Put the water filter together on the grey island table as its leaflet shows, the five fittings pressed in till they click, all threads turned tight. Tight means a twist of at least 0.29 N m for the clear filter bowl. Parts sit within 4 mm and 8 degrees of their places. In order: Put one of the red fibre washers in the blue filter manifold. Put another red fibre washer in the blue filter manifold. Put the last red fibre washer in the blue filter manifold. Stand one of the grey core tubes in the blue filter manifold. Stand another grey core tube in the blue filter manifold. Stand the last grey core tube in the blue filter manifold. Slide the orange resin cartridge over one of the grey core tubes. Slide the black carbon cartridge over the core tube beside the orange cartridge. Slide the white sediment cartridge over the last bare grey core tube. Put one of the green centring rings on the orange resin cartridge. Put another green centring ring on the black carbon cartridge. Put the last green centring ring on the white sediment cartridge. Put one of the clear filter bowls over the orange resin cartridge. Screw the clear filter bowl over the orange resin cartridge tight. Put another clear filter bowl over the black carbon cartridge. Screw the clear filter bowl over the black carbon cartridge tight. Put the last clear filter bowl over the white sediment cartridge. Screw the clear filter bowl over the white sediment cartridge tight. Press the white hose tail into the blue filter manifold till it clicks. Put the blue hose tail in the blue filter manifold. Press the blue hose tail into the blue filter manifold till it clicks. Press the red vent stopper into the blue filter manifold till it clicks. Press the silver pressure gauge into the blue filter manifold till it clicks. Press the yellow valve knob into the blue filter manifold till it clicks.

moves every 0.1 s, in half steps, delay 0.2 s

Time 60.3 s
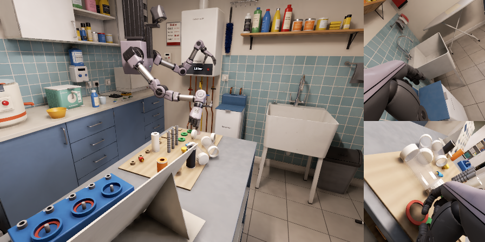C519 R524614546485598510479507402007t515531608i522562610m505544574r489540566l473538559e461563599 L569518754500600500401500517096t515512623i526395624m505394625r484394622l460398603e499535754

R500512500501500498500
R500510500
R498510499
R498510499
R500510500
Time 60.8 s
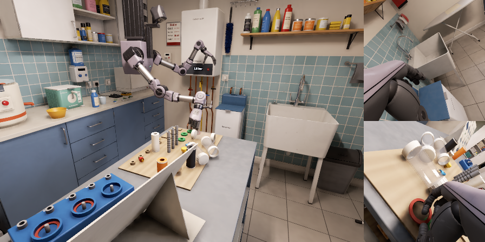C519 R524617546486598511479508402007t515531608i522562610m505544574r489540566l473538559e461563599 L569518754500600500401500517096t515512623i526395624m505394625r484394622l460398603e499535754

R500510500
R500508500
R500508500
hold
R500502500
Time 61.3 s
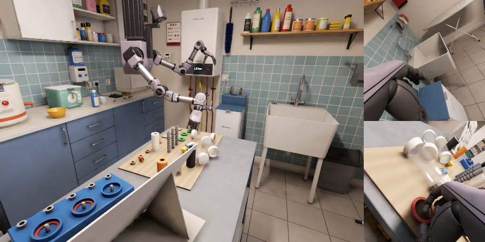C519 R524620545486598511479508402007t515531608i522562610m505544574r489540566l473538559e461563599 L569518754500600500401500517096t515512623i526395624m505394625r484394622l460398603e499535754

R500502500
hold
R500502500
hold
R499504502
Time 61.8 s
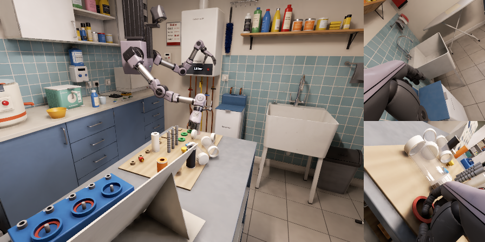C519 R524621546486598511479507402007t515531608i522562610m505544574r489540566l473538559e461562599 L569518754500600500401500517096t515512623i526395624m505394625r484394622l460398603e499535754

hold
hold
Rt500502500i500498500
Rt500505500i499495500
hold
Rt500504500i499495499
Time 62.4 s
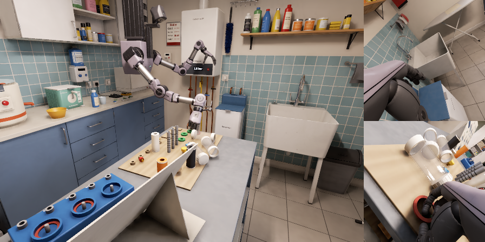C519 R524621546486598511479507402006t515532608i522561610m505544574r489540566l473538559e461563599 L569518754500600500401500517096t515512623i526395624m505394625r484394622l460398603e499535754

Ri499495499
Rt500502500i499495500
Rt500498500i500499500
Rt501501499i500499499m500500499r500500499
Rt501504497i500497497m500500497r500500497l500500497
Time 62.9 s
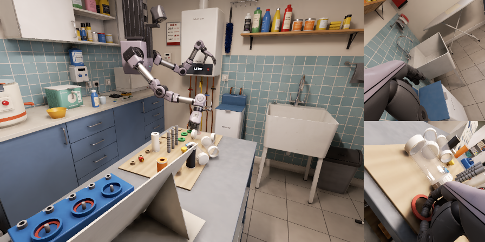C519 R524621546486598511479507402000t515536608i521554610m505544574r489540566l473538559e461563599 L569518754500600500401500517096t515512623i526395624m505394625r484394622l460398603e499535754

hold
Rt501505498i500496498m500500497r500500497
Rm500500497r500500497l500500498
Rt501504499m500500497l500500498
Rm500500497r500500497l500500498
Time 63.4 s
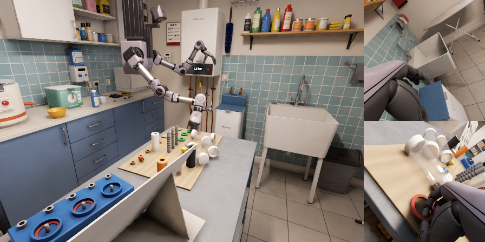C519 R524621546486598511479507402000t515537607i521553609m505544571r489540563l473538556e461563599 L569518754500600500401500517096t515512623i526395624m505394625r484394622l460398603e499535754

Rm500500497r500501497l500501498
R500498500
R500488500i500496498m500500497r500501498l500501498
R500472500
R499444497t501504499m500500497r500501498l500501498
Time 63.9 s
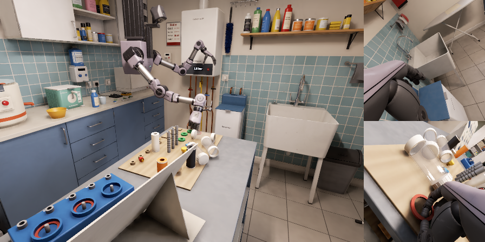C519 R524621546486598510479507402000t515537607i521553609m505544566r488541558l473539553e461563599 L569518754500600500401500517096t515512623i526395624m505394625r484394622l460398603e499535754

R498418495500498500500t501503499i500497499m500501499r500501499
R495402482499496497500t501502499i500498499m500501501r500500501l500500501
R489400466498492495500i500497499m500500502
R483406446498488490500t501503499
R477416430497486488500t501504499i500496498
